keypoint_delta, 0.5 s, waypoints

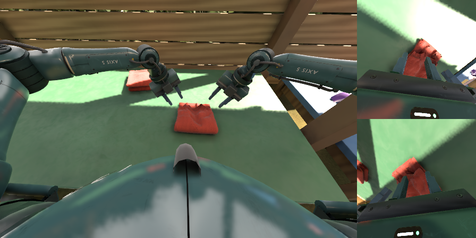R 167 362 389, -38 91 13, 78 40 -47, 45. L -15 364 403, 40 91 6, 84 -40 36, 45. Base. Head 3 52. Camera 435, 0 78 62, 100 0 0

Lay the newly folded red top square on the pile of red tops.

R496516478489495487503499528 L501516480511495483504500527 B500500500
